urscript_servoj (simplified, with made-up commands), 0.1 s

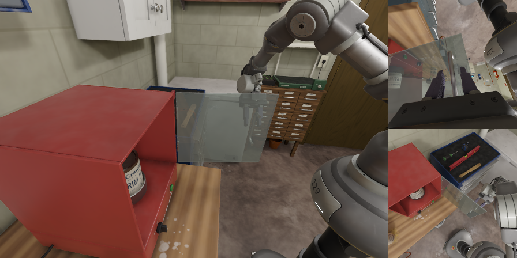R joints 12 52 -44 101 -128 -96 4, 383 -179 262, -7 74 -67, -100 -10 0, 39. Torso joints 437. Camera 506 441 597, 15 -83 -53, -98 -19 2
servoj([0.2031, 0.9084, -0.7758, 1.7619, -2.2385, -1.6672, 0.0651])
rq_move(150)
set_torso([0.437])

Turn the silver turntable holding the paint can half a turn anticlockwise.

servoj([0.2129, 0.8408, -0.8134, 1.7209, -2.2473, -1.7315, 0.1545])
